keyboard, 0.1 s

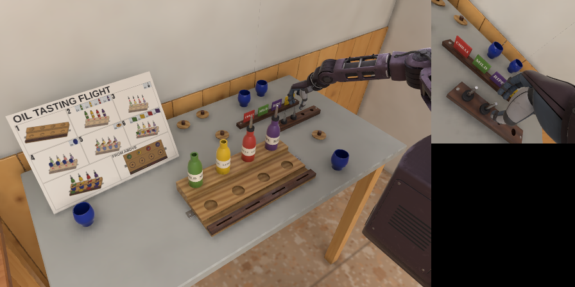R 305 679 994, 0 100 0, -55 0 83, 31, tips 12 17 104, 20 61 106, 5 61 105, -8 33 56, -18 33 50. Base. Camera 766, 0 66 75, 100 0 0

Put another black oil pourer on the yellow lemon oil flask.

> f10 x1
